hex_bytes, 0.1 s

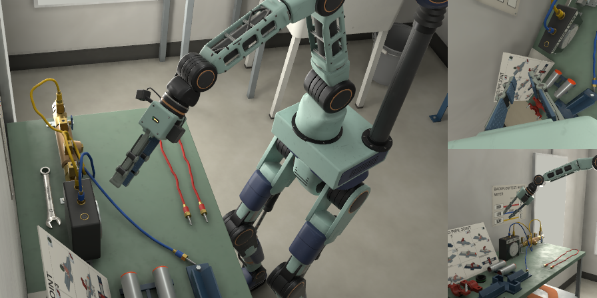R -77 1112 973, -49 73 -47, 33 66 68, 34. Camera 2307, 9 71 70, 99 -13 0

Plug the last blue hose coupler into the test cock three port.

77B8EC8677FB6E387AC03
